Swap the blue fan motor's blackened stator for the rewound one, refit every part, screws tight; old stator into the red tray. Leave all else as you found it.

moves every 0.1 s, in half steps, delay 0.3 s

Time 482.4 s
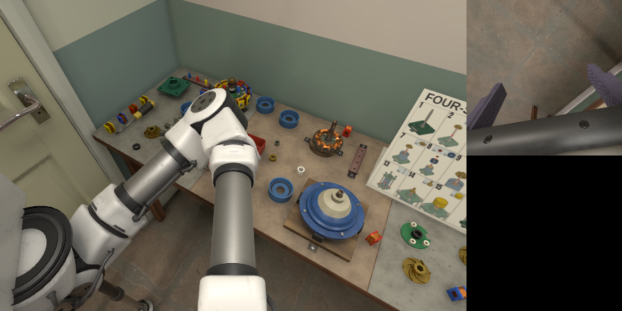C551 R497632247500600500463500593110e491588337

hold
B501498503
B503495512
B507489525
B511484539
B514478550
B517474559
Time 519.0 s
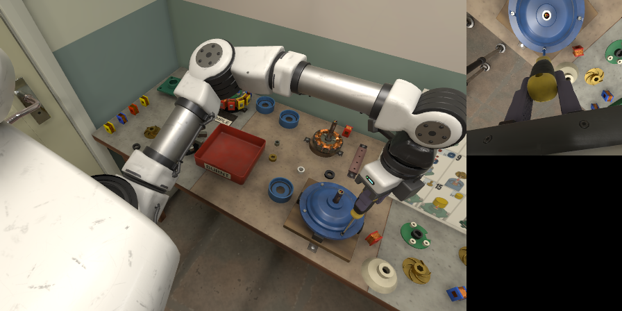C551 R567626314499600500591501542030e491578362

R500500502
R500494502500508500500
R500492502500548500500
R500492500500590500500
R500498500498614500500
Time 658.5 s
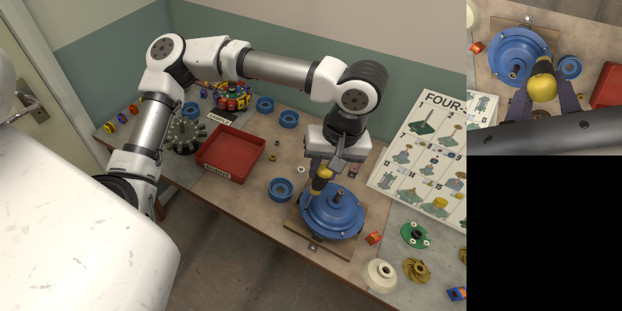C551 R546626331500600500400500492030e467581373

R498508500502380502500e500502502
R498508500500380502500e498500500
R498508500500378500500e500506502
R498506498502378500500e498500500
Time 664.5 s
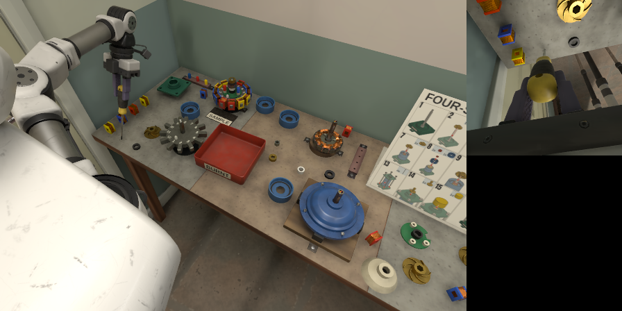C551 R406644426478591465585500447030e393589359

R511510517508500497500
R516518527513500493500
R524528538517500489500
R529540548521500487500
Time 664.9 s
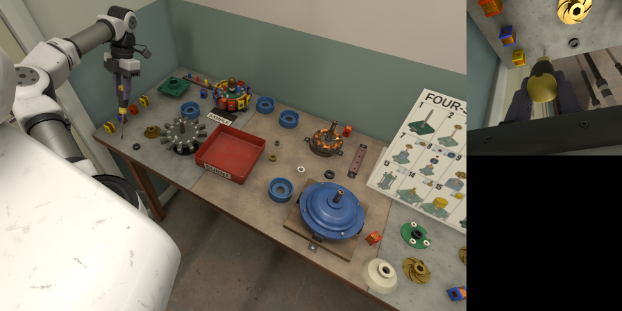C551 R407644427479592467585500447031e393589360

R531554552525502486506
R532564554527502484500
R531570550529500482500
R527574546527500484500
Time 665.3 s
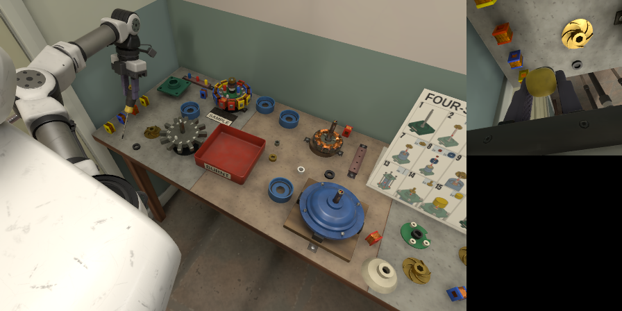C551 R412652436486597478585500447031e394594362

R522576536523500485500
R518576527517500489500
R513564519510500495500
R507550513
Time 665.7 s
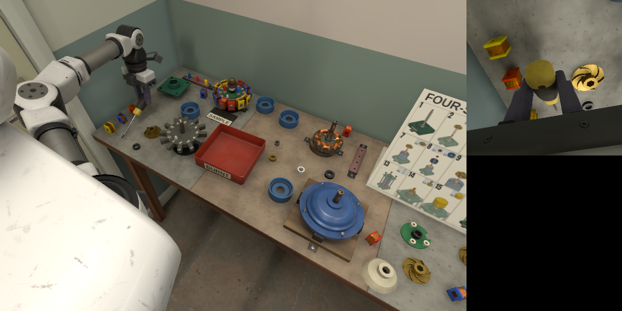C551 R418666445497600495585500447031e391603362

R505536508
R504530506
hold
R500506502
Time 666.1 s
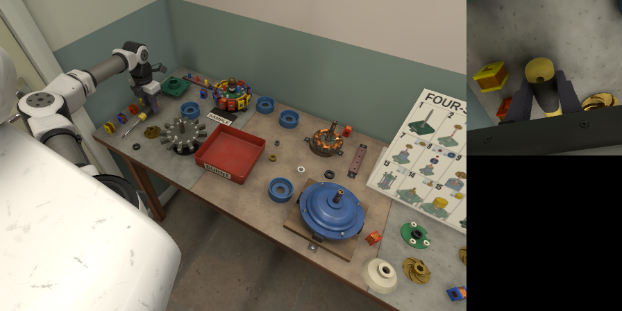C551 R420678448499600499585500447031e391609363

R500504500
R500504500502500498506
hold
R500500500500500500500
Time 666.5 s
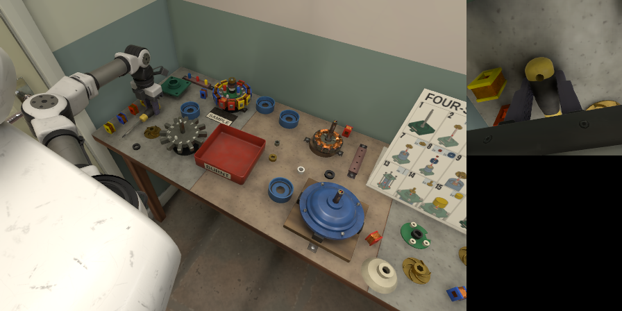C551 R420679448499600500585500447030e391610364

hold
hold
hold
R500500500500500500512
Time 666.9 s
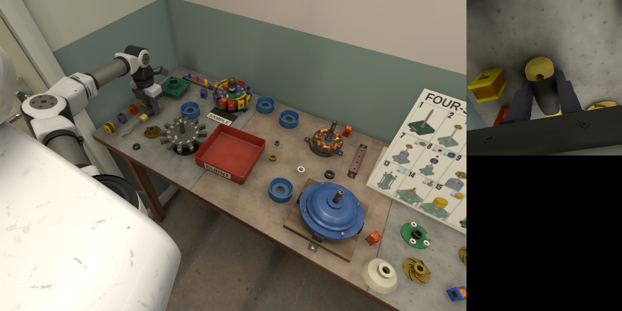C551 R420679448500600500585500447030e391610363

R500502500
hold
hold
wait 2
R500484500
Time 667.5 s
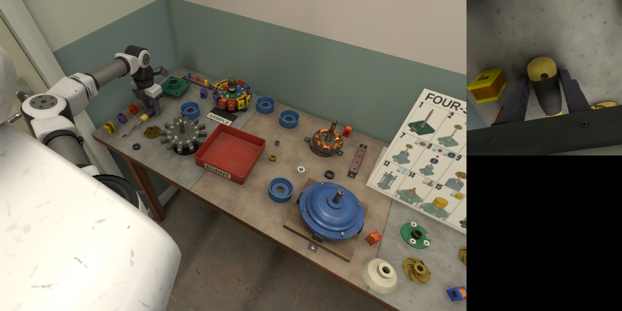C551 R420679448500600500585500447042e391610363

R500466500
R500436500
R500412500500500498500
R500394500
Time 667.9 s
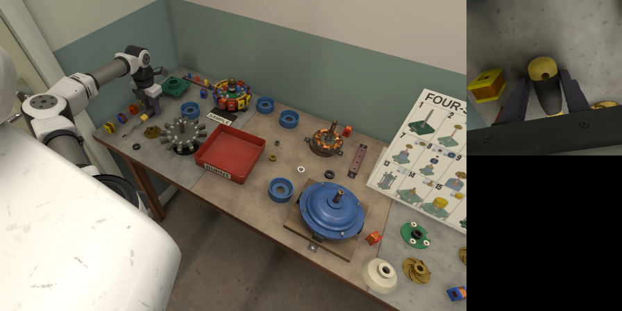C551 R420677448499600500585500447042e391608363

R500390500
R511390493500506500500
R525396482500516500510
R549416463500530500500
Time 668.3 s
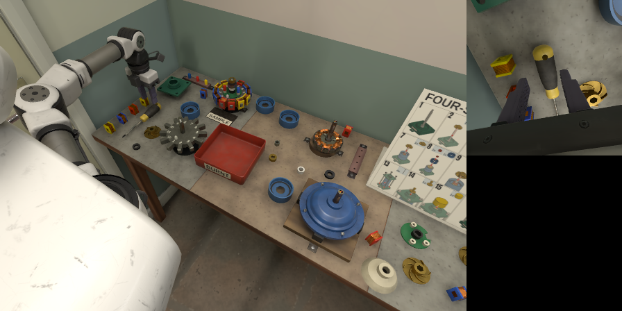C551 R420659448500600500585500447042e392598362

R568442448500542500500
R582470437500550500500
R587488434498554498500
R591498430498556498500
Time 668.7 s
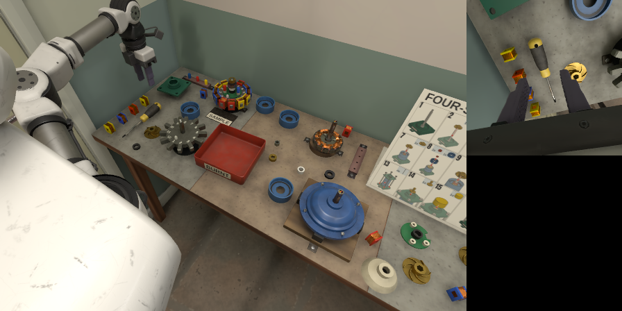C551 R429638441500600500573500431051e392589359

R591500430498558498500
R591500430500558500500
R591500432500556500500
R591500432500556498500
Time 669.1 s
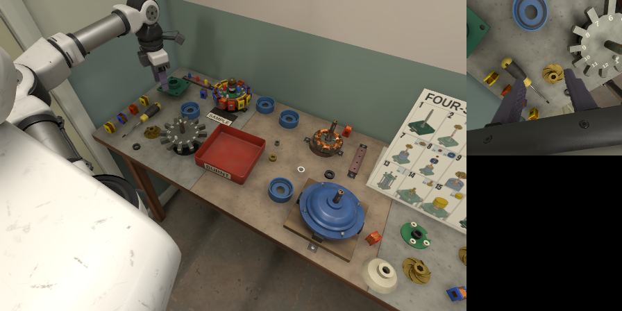C551 R445637428500600500545500411052e390587356

R591500430498556498500
R591500430498556500500
R591500430498556500500
R591500432500556500500
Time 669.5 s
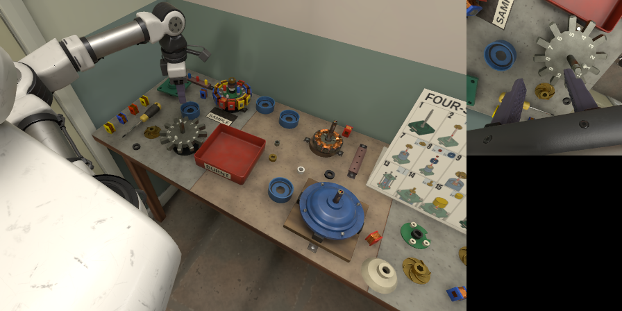C551 R464637414500600501505501400052e393587358

R591500432500554498500
R591500430498554498500
R591500430498556500500
R591498432500556500500
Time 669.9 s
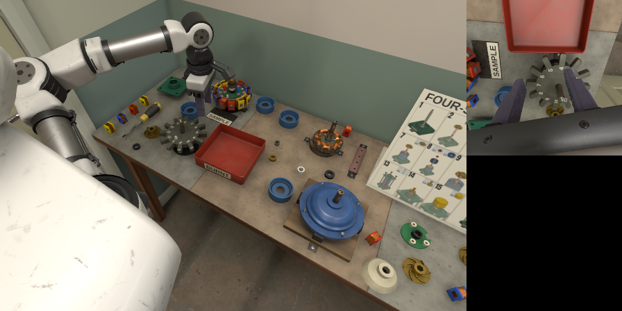C551 R485637397500600501461501408052e400587364

R591500430500556500500
R589500430500556498500
R591500430498556498500
R591500432498556500500
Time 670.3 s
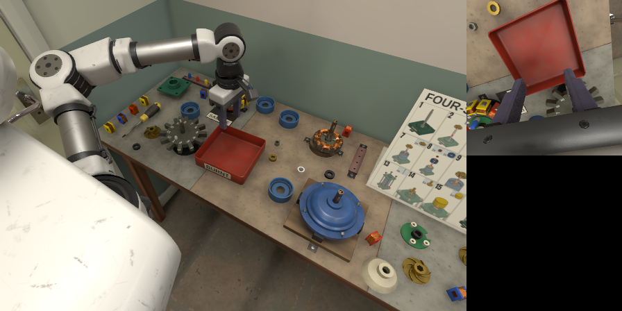C551 R503637382500600500428500431052e414587371

R591500430500556500500
R591500430500556500500
R589500430500556498500
R589500432500556498500
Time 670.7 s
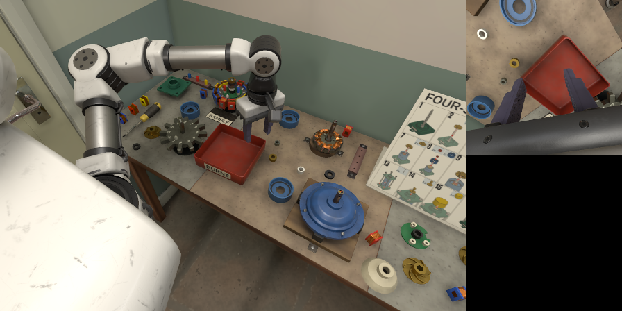C551 R519637369500600500408500461052e432588377

R589500432500554500500
R591500430500554500500
R591502430500556500500
R591502430498556500500
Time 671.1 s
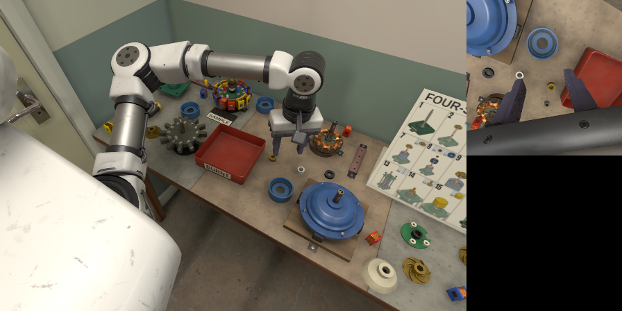C551 R538636354500600500400500501052e454589378

R587508434498554500500
R566540448500540498500
R540572467500526498500
R519586485500512498500
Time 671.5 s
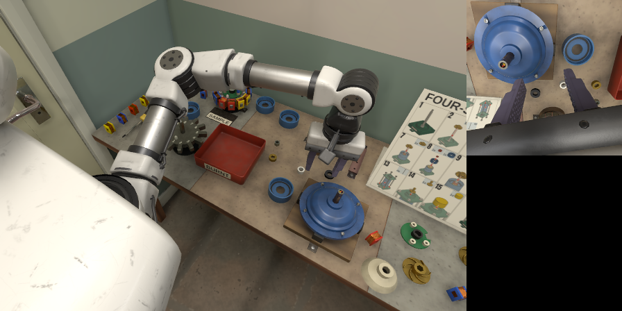C551 R557637339499600500408500540052e477591374

R506580494
R500558498
R498538500500500500460
R498520502500500500460
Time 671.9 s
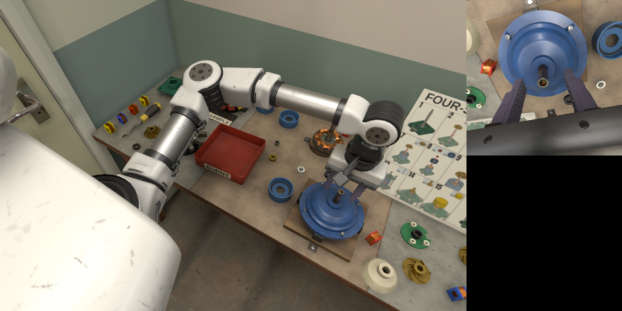C551 R564653333500600500416500554052e483599374

R500510502500500500460
hold
R500500500500500500460
R500498500500500500490
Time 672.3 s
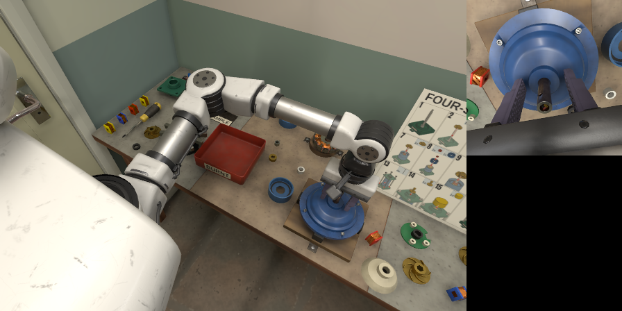C551 R564658333500600500416500554047e483602374

R500498500500500500490
R500498500500500500490
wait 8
R500496500
hold
hold
R500488500
R500480500
R500472500
R500464500
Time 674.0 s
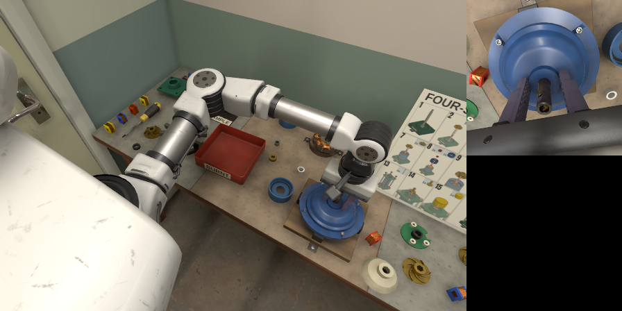C551 R564658333500600500416500554040e483602374

hold
R498480500
R498498500
hold
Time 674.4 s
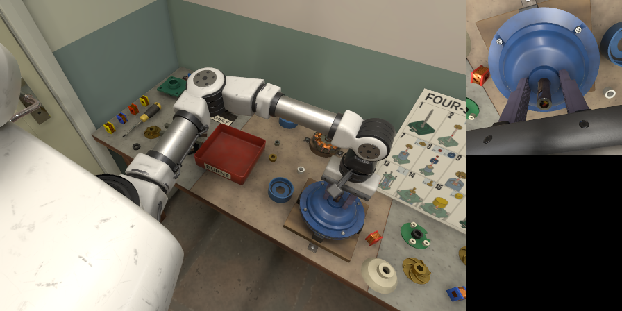C551 R565654333500600500416500554040e483599374

hold
hold
hold
R500502498
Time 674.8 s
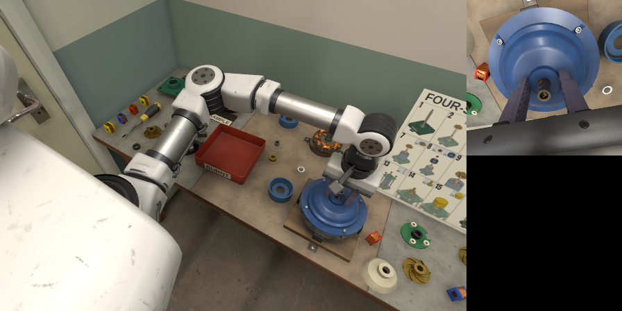C551 R564653333500600500416500554040e483599374

hold
hold
hold
R498482500
R498466502
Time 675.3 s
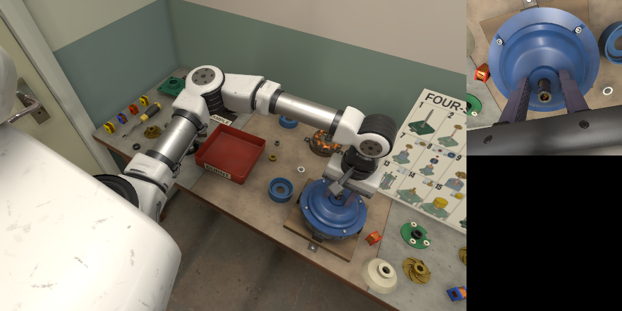C551 R564654333500600500416500554040e483600374

R500446502
R500434500
R500426500
R496426500
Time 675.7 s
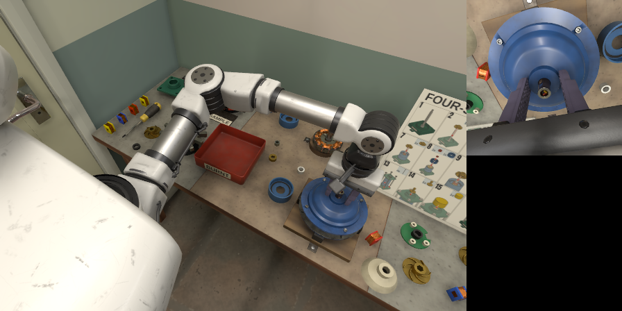C551 R564648333500600500416500555040e483597373

R472434502
R444446504
R413468508
R395486509
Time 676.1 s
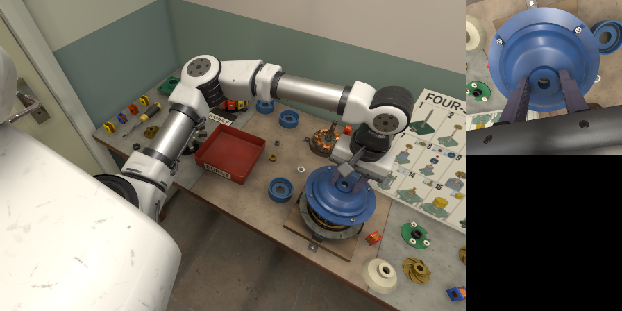C551 R563635333500600500416500555040e481590372

R385498508
R383500508
R383500508
R385502508
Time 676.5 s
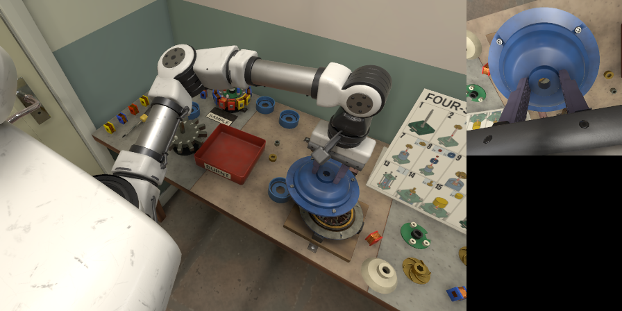C551 R542630335501600500416500555040e463588377

R389518509498500500500
R399538507
R424568505e416544498
R450592503
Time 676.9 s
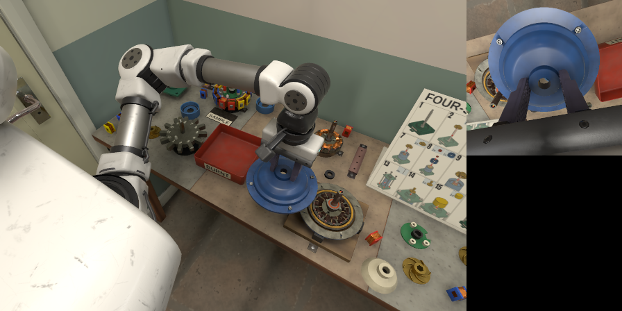C551 R518631337501600500416500554040e440592379

R476608500
R492610499
R498602500
R498586500
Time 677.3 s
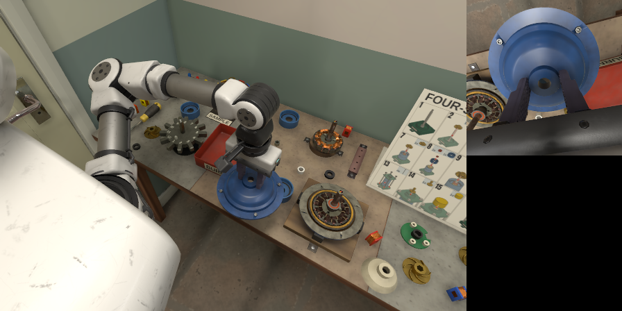C551 R507649338500600500416500555040e427603380

R500560500
R500538500
R500522500
R500516500
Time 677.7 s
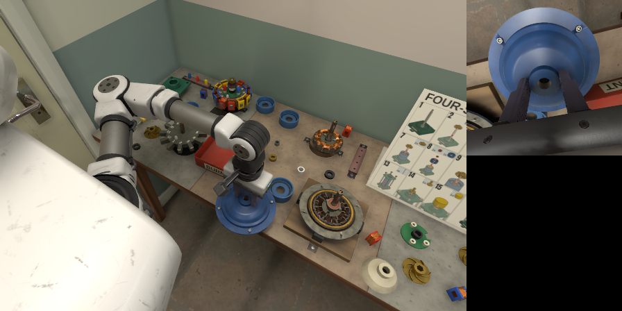C551 R506667338500600500416500554040e426612381

hold
hold
hold
R500502500500500500512
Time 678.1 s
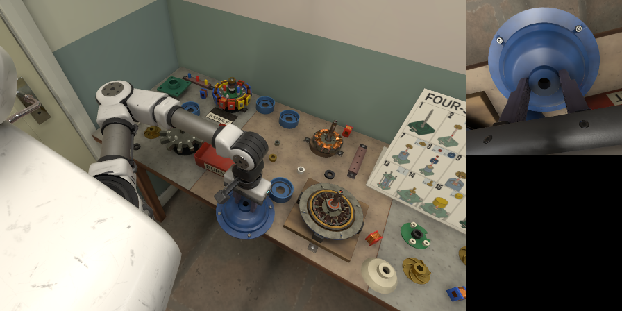C551 R506671338500600500416500554040e426614381

hold
hold
R500500500
hold
hold
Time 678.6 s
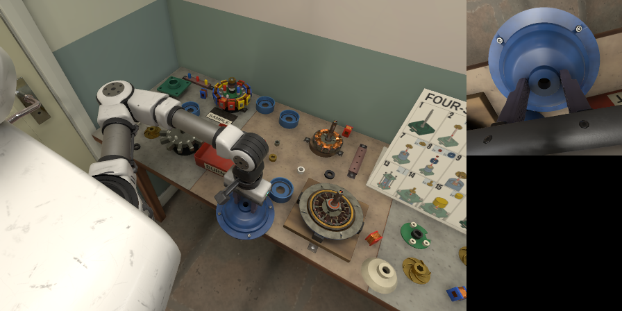C551 R506671338500600500416500554052e426614381

hold
R500486500
R500466500
R500436500
R502412500
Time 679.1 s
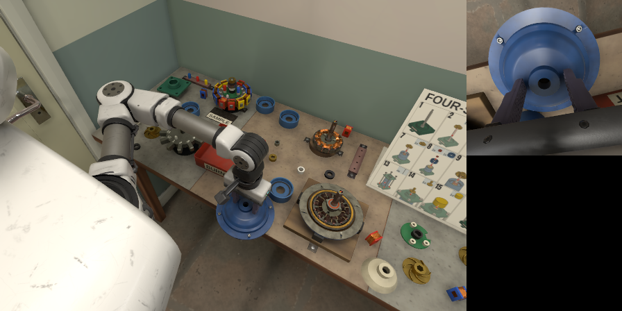C551 R506671338500600500416500554052e426613381

R506396500
R516394499500500500495
R542404497
R571424495
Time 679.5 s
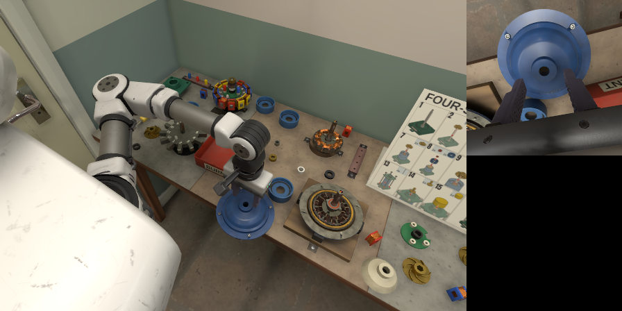C551 R507654338500600500416500554052e427605380

R595454492
R607478491
R613494491
R615500492
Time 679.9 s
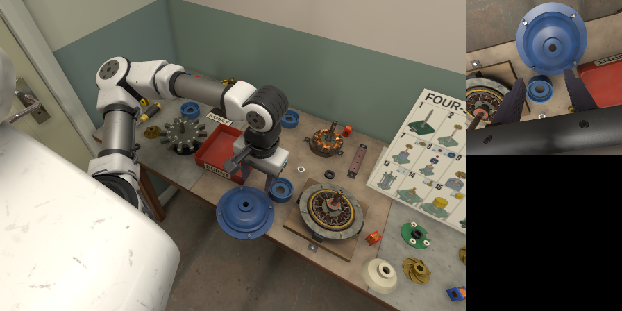C551 R517638337500600500416500554048e441595380

R615502492
R615504492
R613510491
R603524493
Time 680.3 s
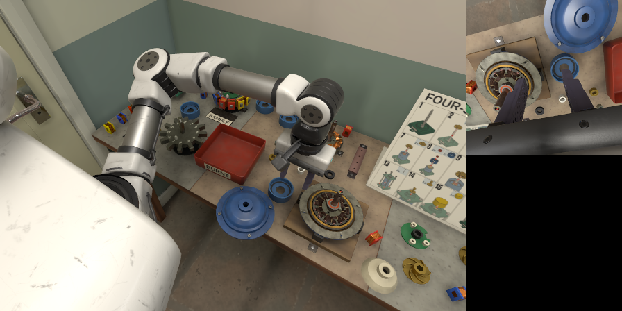C551 R540637335500600500416500554047e464592378

R568560497
R532592500
R508598501
R502584500
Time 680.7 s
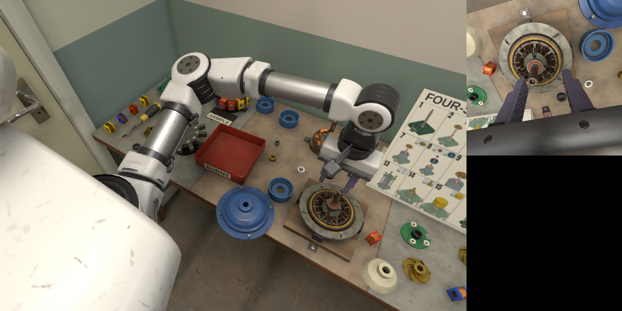C551 R563642333500600500416500555047e482594373

R500560500
R500540500500500500460
R500520500500500500460
R500510500500500500460
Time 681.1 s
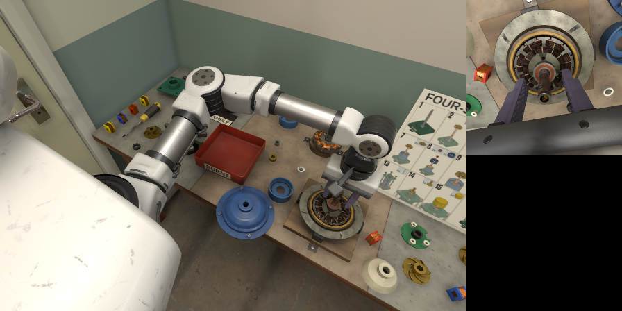C551 R564658333500600500416500554047e483603375

hold
hold
R500498500500500500466
hold
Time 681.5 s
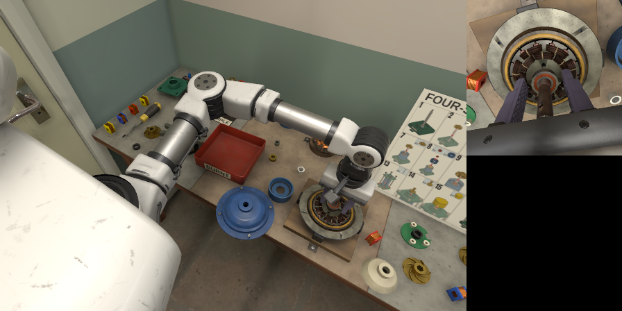C551 R564662333500600500416500554041e483604375

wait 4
R500496500
hold
hold
R500488500
R500478500
R500470500
R500460500
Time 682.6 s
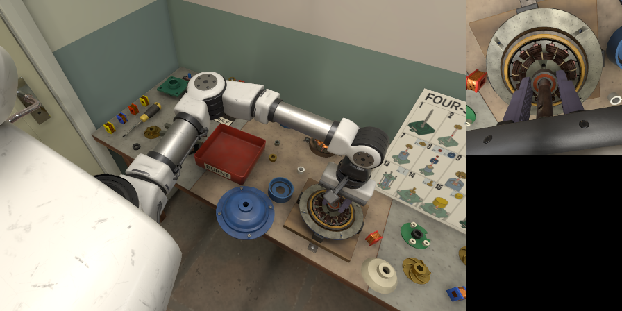C551 R564662333500600500416500554033e483604375

R500456500
R500458500
R500452500
hold
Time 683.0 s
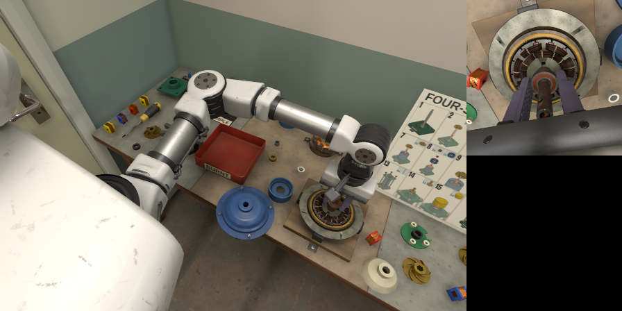C551 R564659333500600499416500554033e483602374

hold
hold
R500472500
R500462500
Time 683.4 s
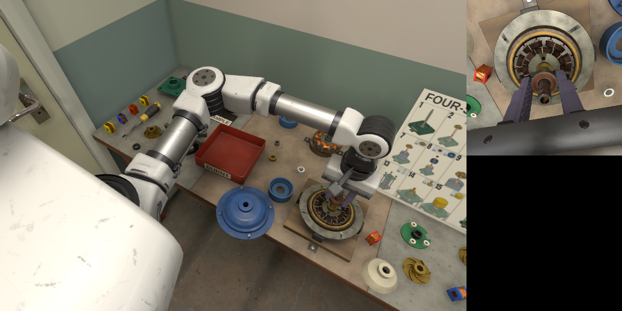C551 R564655333500600499416500554033e483600374

R500454500
R500452500
R500450500
R500448500
